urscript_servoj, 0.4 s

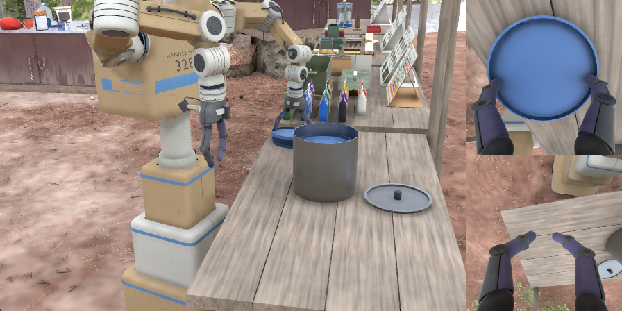R joints 123 45 -122 119 -72 16 65, 344 -314 251, 0 0 -100, -8 100 0, 27, tips 0 -22 146, 0 21 146. L joints 81 87 -122 106 -51 -11 -75, 196 522 37, -3 0 -100, 100 0 -3, 126, tips 0 77 143, 0 -81 142. Torso joints 584. Base. Camera 979 -1339 722, -46 81 -36, 87 48 -3
servoj([2.1488, 0.7896, -2.1317, 2.0720, -1.2632, 0.2782, 1.1355]) # right
rq_move(201) # right
set_thumb([0.000, -0.022, 0.146]) # right
set_index([0.000, 0.021, 0.146]) # right
servoj([1.4081, 1.5142, -2.1352, 1.8451, -0.8817, -0.1860, -1.3049]) # left
rq_move(0) # left
set_thumb([0.000, 0.077, 0.143]) # left
set_index([0.000, -0.081, 0.142]) # left
set_torso([0.584])
set_base([0.000, 0.000, 0.0000])

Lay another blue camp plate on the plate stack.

servoj([1.3885, 1.4942, -2.1455, 1.8215, -0.8502, -0.1809, -1.3084]) # left
set_thumb([0.000, 0.084, 0.140]) # left
set_index([0.000, -0.099, 0.131]) # left
set_base([0.000, 0.000, -0.0005])
